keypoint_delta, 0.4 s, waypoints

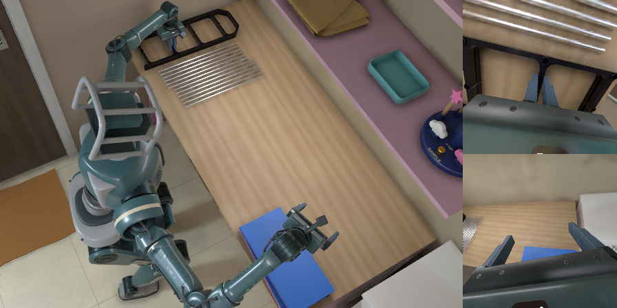R 356 1282 516, 58 57 58, 71 0 -71, 110. L -127 1696 1499, 4 100 -7, -87 0 -49, 10. Base. Camera 1728, 7 87 49, 100 -8 0

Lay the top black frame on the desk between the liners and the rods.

R500500500 L520466466510499506492499495
